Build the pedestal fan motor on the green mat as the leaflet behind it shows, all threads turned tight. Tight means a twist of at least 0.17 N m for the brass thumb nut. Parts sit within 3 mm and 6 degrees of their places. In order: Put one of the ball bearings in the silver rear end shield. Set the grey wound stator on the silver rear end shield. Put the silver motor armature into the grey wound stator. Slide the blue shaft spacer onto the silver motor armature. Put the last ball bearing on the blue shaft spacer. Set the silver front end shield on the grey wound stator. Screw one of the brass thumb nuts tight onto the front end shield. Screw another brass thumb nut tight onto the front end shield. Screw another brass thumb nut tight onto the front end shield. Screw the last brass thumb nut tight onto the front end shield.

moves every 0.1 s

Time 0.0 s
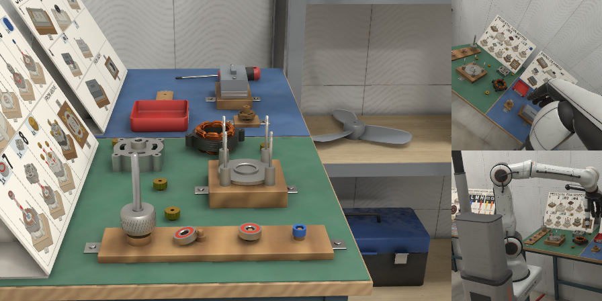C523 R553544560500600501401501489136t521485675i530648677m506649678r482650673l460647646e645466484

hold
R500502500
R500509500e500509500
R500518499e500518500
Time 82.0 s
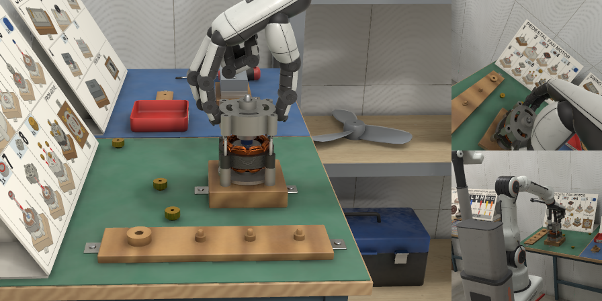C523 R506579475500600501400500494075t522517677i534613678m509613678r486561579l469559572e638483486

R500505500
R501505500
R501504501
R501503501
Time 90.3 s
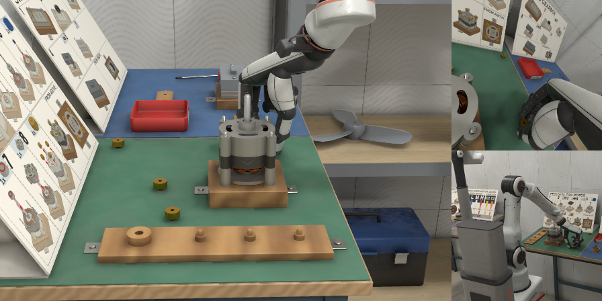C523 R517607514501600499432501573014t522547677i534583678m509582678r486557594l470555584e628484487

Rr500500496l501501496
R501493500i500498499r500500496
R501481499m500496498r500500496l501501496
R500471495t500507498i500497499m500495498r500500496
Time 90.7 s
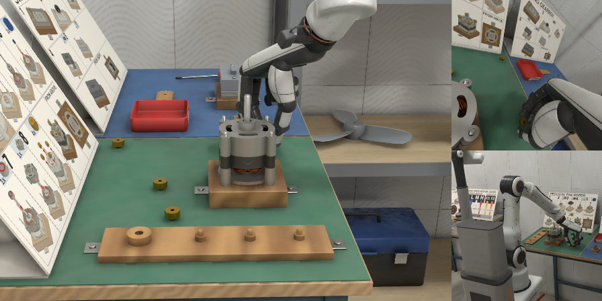C523 R517602513501600500432501573012t522549676i534584677m509582678r486557588l470557579e630483487

R499466490t500508498r500501496l501501497
R499467483501501500500t500509498i499497500r500501496l500501497
R499467474m500494498r500501496l500500497
R499469467500501499500t500509497i499496499r500501496l500501497
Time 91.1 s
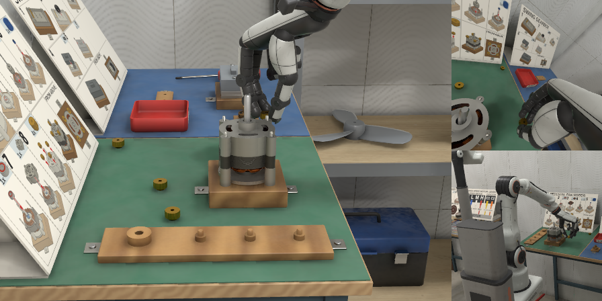C523 R516588504500600501433499574011t522550677i534584678m509582678r486558583l470558576e637483486

R498470463499502499500r499501496l500501497
R499472463499502499500
R499471463r499502498l500501498
R499481468500501499500
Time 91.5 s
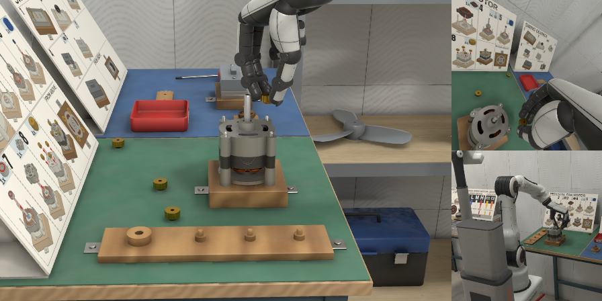C523 R515575488500600501435499576011t522550676i534583678m509581678r486559580l469559573e639483485

R499500476
R499510486499501499500
R500507494
hold
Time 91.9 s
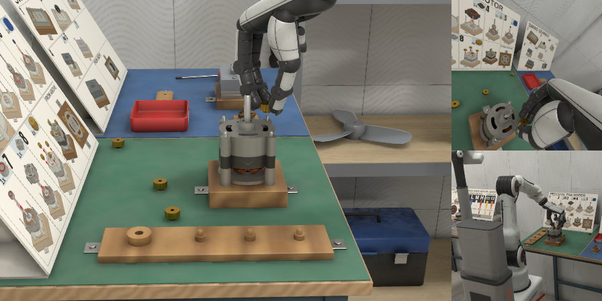C523 R515577483501600501436500577011t522550676i534583678m509581678r486560580l469559572e636483484

hold
hold
R500500501
R500502501
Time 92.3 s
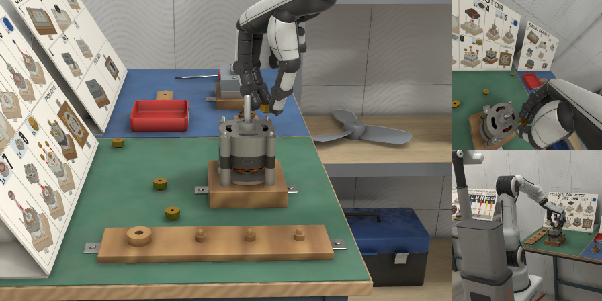C523 R515578483501600501436500577011t522550676i534583678m509581678r486560580l469559572e636483484

R500503501
R500503501
R501502501
R501502500
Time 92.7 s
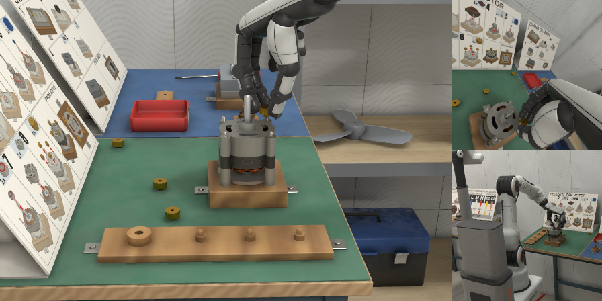C523 R515579483501600501436500577011t522550676i534583678m509581678r486560580l469559572e635483484

R501502500
R501503501
R500502501
hold
hold
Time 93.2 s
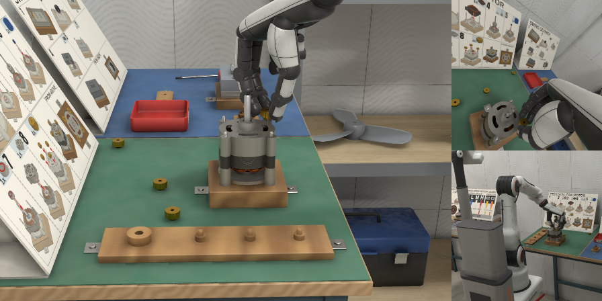C523 R515580483501600501436500577011t522549676i533583677m509581678r486560580l469559572e635483484

R500501500t499507498i500499500m499496498r500501499
R501501502t500502500m500499500r500501500
R504501509t500499500i500501500m500501500r500499500
R507501516499500501500t500499500m501502500r500499500
R504501517t499500499i500502499m500503500
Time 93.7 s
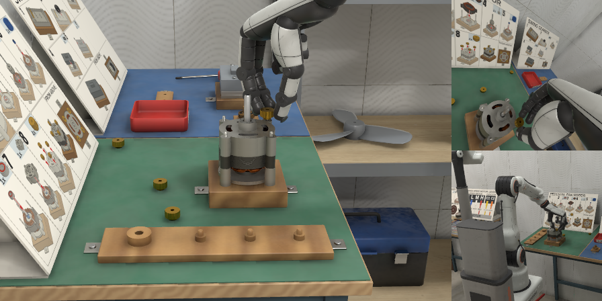C523 R516581487500600500436500577016t522545677i533583677m509582678r486559580l469559572e637483485

R497499512t500500499i500503500m500503500
R492499503t500496499i500506500m500507500r500500502l500499502
R491499497501500500500t501497500i500505501m500508500r500499506
R492499494t503499500r500499505l501497507
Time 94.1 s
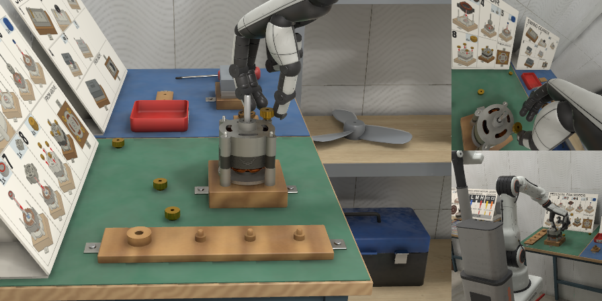C523 R514581488500600500436500577030t516538677i534589678m509590678r486559583l469558574e636483484

R491499492r500498509l501498504
R490499492t508503500i500501500l501498507
R490499492t510507499r500499506l501499506
R490499493t510511498
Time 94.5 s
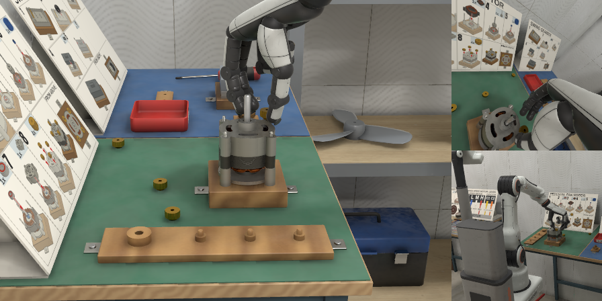C523 R510581485500600500436500577036t521533677i534591678m509591678r486557592l470555583e632483483

R493499492t507513498r500500503
R505499486t504511498l500500501
R517499480t499503500
R518499487t496498501
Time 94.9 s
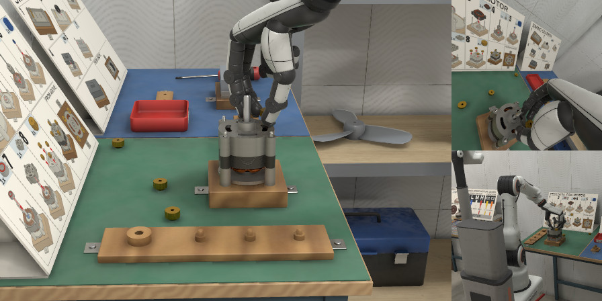C523 R513580478499600501436499577026t525545676i534591678m510595679r486557594l470555584e632483483

R513500500t495497501
R511501507499500499500m499494498
R512501508m499491498
R511500508m499490497
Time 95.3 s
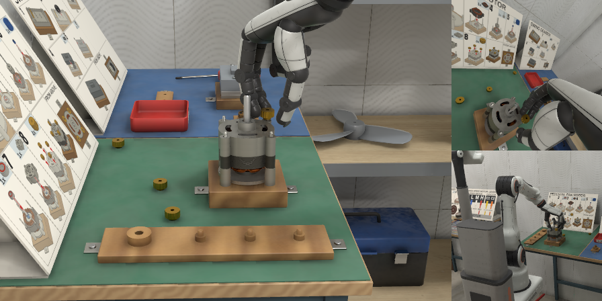C523 R517581481499600500435499576030t521543676i534594678m509594679r486557594l470555584e637483484

R511500508m499491497
R511500508i499495499
R509501510m500501501
R496500515i498490498m501503501
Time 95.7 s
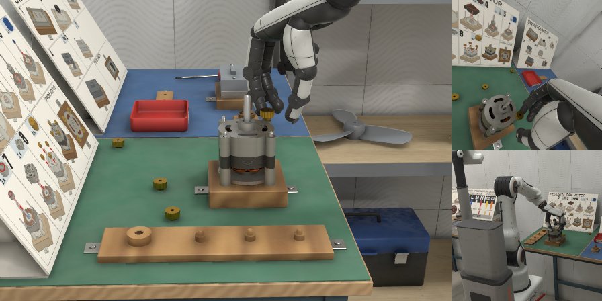C523 R520581485500600500436500576027t521543676i534594679m508588677r486557594l470555584e641482485

R483500520i498490498m501504501
R482500512i499497499
R489500500i500502500
R492498494i501503501
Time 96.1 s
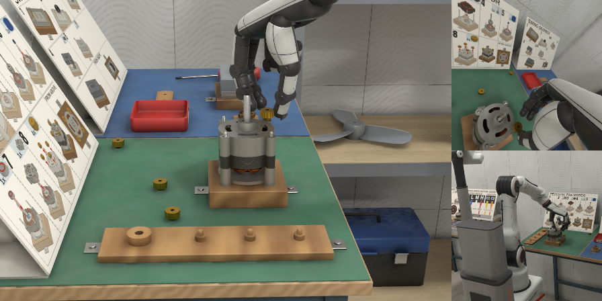C523 R514581488501600500436501576029t515539677i533589677m509591678r486557594l470555584e636483484

R491499493t506503500
R490499492t509504500i500501501
R489499491t512507500
R489499493t512511499
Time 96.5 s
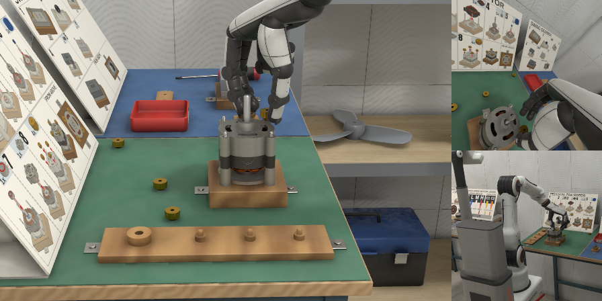C523 R510581485500600500435500576035t521535678i533591678m509591678r486557594l470555584e632483483

R492499493t509514498
R505500486t504512497
R518500480t499502499
R519499487t495496500
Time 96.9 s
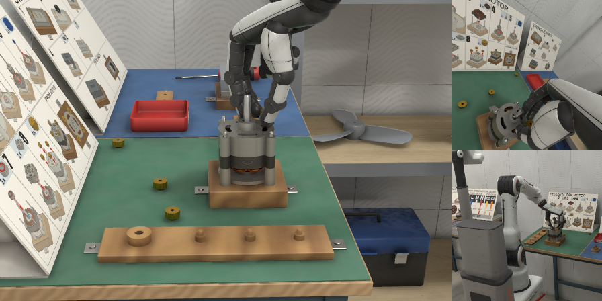C523 R513581478499600501436499576025t526547675i533591678m510595679r486557594l470555584e632483483

R513499500t495495501
R511501507m499493499
R511500509m498491498
R511500508t499499500m499490497
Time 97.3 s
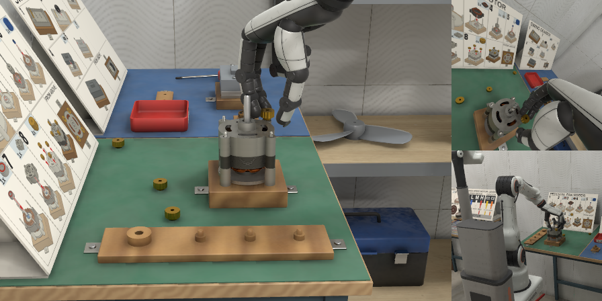C523 R517580481499600500435499576029t522543676i534593679m509593679r486557594l470555584e637483484

R511500508m499491497
R511500508i499495498
R509501510i499492498m500501501
R496500516i498490497m501504501
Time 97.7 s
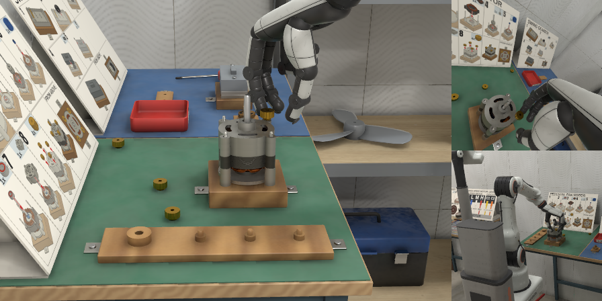C523 R520581485500600500436500576028t521542676i534594679m508588677r486557594l470555584e641482485

R483500520i498491497
R482500512i499497499
R489499500i501502501
R492498494t502502500
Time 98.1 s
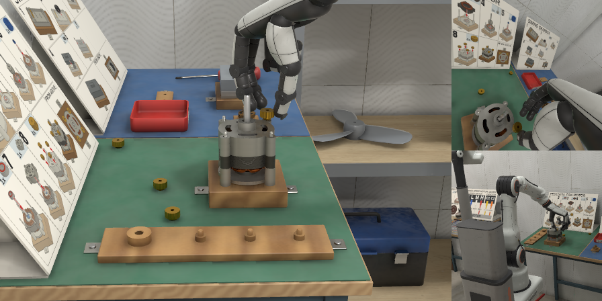C523 R514581488501600500436501576029t516539676i533589677m509591678r486557594l470555584e636483484

R492499493t505504500i501502501
R493499495t509505500
Rt511508500
Rt512511499
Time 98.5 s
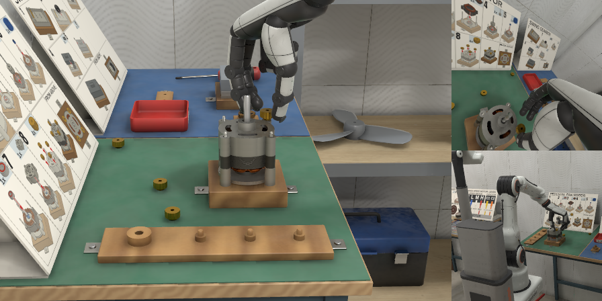C523 R512581487501600500436500576035t517534678i534590678m509591678r486557594l470555584e634483484

Rt511513498
Rt510515498
Rt508517497
Rt506519496
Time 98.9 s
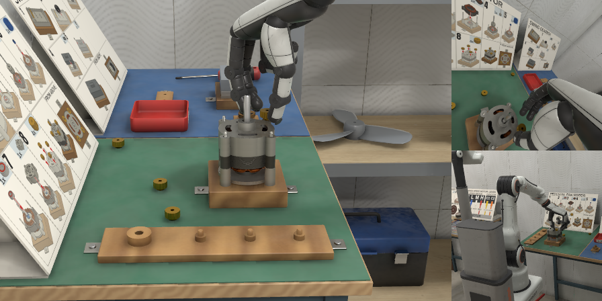C523 R512581486500600500436500576035t524534678i534590678m509591678r486557594l470555584e634483484

Rt504520496
R497499501t503521495
R494499499t501522495
R491499497t501522495
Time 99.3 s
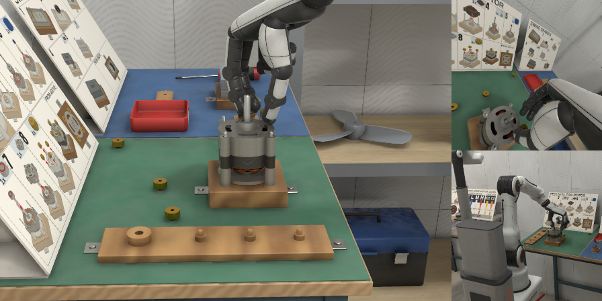C523 R511581485500600500436500576028t528541677i534590678m509591678r486557594l470555584e633483484

R490499497t498520495
R497499493t495514496
R511499484t495504499
R519499481t496490503
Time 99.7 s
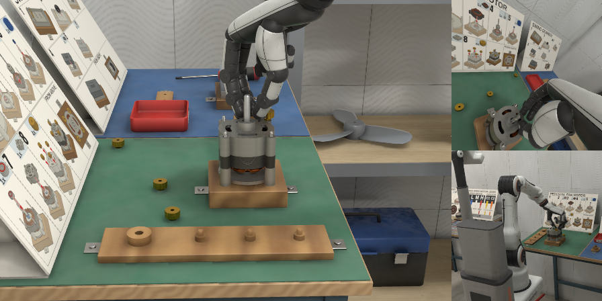C523 R512581480500600500436500577011t524558673i534590678m509591678r486557594l470555584e631483483

R517499491t497486504
R512500503t498487503
R511501508t499493501m499493498
R511501508m499491498
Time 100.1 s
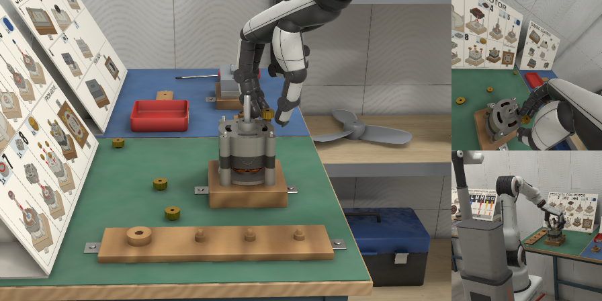C523 R516580481499600500435499576028t521544676i534591678m509596679r486557594l470555584e636483484

R510500508t500498500m499491497
R511500508m499492498
R512501508i498495499
R506501511i497492498m500502500
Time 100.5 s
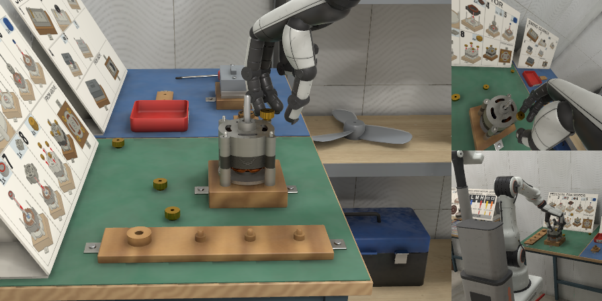C523 R520581484499600500436500576028t521542676i535597679m508587677r486557594l470555584e640482485

R492500517i497490498m501504501
R482500518i498492498
R483499508i500499500
R490499498i501502500
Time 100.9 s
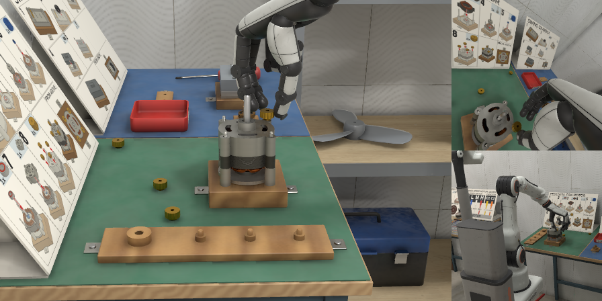C523 R514581488501600500436501576029t517539677i533588677m509591678r486557594l470555584e636483485

R492499494t503503500i501503501
R491499493t507504500
R490499492t510506500
R489499492t512509499
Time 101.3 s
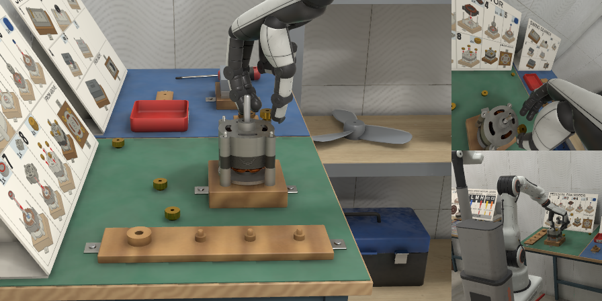C523 R511581485501600500435500576036t518534678i533591678m509591678r486557594l470555584e633483484

R489499493t511512499
R495499492t507514498
R510499484t502509498
R519499481t497500500
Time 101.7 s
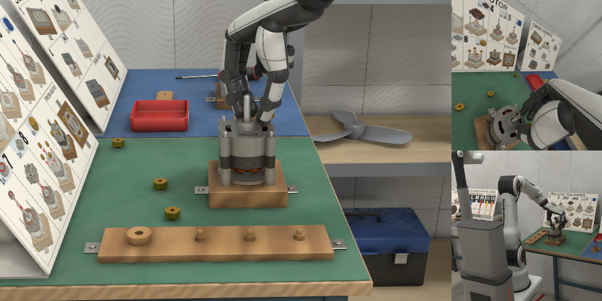C523 R512581480500600500436500577021t527548676i533591678m509591678r486557594l470555584e631483483

R517499492t495495501
R512500504
R511501508m499493498
R511500508m498491498
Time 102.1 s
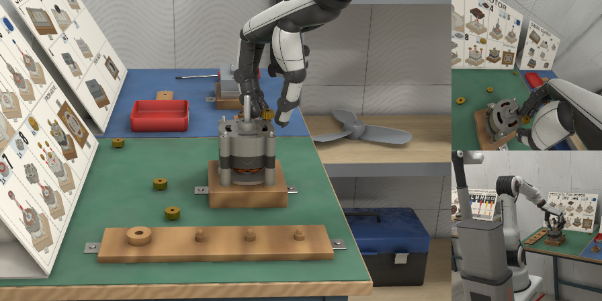C523 R516580481499600500435499576030t522543677i534592678m510596679r486557594l470555584e636483484

R511500508m499491497
R511500508m499492497
R511501508i499494499m500498499
R506501511i499492498m500502501
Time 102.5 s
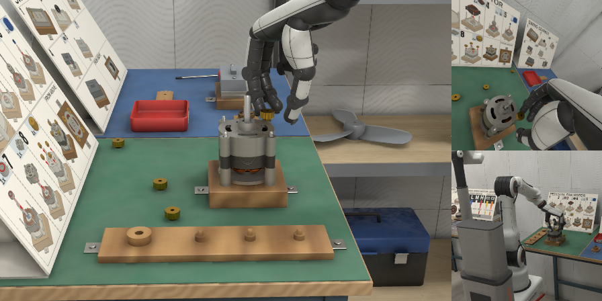C523 R520581484499600500436500576028t522542677i535597679m508587677r486557594l470555584e640482485

R492500517i498490498m501504502
R482500518i499492498
R483499509i500499499m500501500
R490499498i500502501
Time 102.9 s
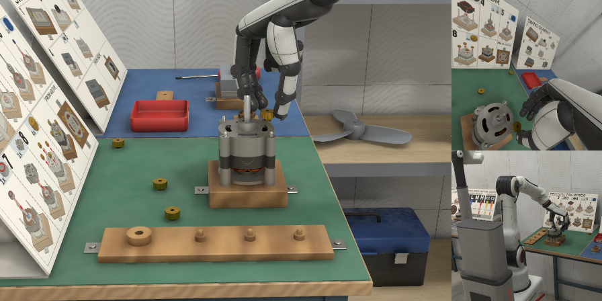C523 R514581489501600500436501576029t518539677i533588677m509591678r486557594l470555584e636483485

R492499494t503503499i500503501
R491499493t506505499
R490499492t508507499
R489499492t510510499
